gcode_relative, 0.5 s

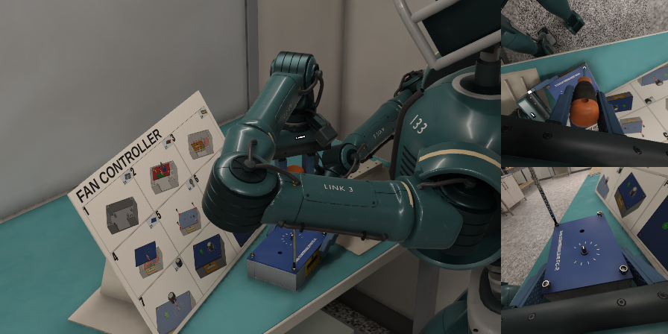R 333 -33 880, 22 89 -39, 97 -24 0, 100. L 316 70 1059, -1 2 -100, 81 58 0, 33. Base. Camera 42 1240 1783, 25 -83 -49, -96 -28 -2

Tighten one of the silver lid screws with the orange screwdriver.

T1 G91 G1 X0.0 Y0.0 Z0.0 A0.0 B0.0 C0.0 S90.0
T2 G91 G1 X-0.3 Y0.3 Z5.0 A0.2 B-0.5 C43.9 S0.0
